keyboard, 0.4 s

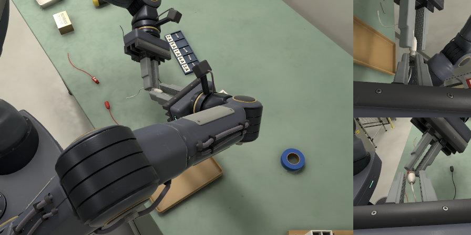R -61 639 436, -71 42 57, 67 15 73, 22. L -83 648 462, 9 24 -97, -63 -73 -24, 10. Camera 1691, -3 87 50, 100 4 0

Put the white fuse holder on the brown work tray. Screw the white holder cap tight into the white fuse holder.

R> d1 r1 s1 i15 q8 l12 x7 L> x9
